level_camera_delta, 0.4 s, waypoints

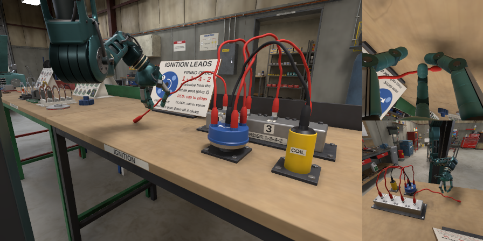R -111 130 753, 6 93 35, -100 8 -2, 24, tips 0 -36 152, 11 6 152, -11 6 153. Base. Camera 234, 0 25 97, 100 0 0

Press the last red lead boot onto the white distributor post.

R412498564479464499501t500501500i500500500m500500500 B500500500
